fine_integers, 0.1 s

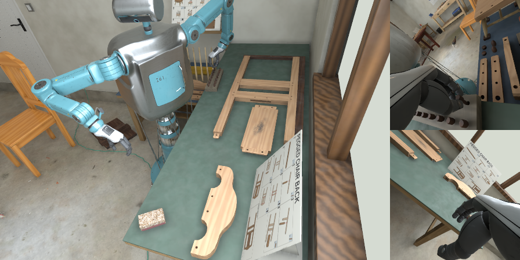R 291 -401 167, 0 0 -100, 91 42 0, 64, tips 15 7 124, 21 86 125, 5 86 125. L -70 530 67, 0 0 -100, 34 94 0, 1, tips 13 -39 124, 24 -59 126, 6 -53 124. Base. Camera 1137 -593 896, -62 44 -65, 66 74 -13
29123,-40120,16674,-16858,-26454,6,6437,1527,676,12377,2113,8626,12512,462,8600,12482,-7006,53000,6675,5374,30945,57,137,1286,-3941,12380,2439,-5880,12573,558,-5277,12372,0,0,0

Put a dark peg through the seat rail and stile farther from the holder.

29129,-40131,16665,-16856,-26454,2,6444,1467,674,12357,2109,8656,12502,465,8663,12480,-5962,53360,9375,4697,31056,57,0,1569,-5038,12013,2249,-5054,12282,554,-5094,12285,-2,-12,-4
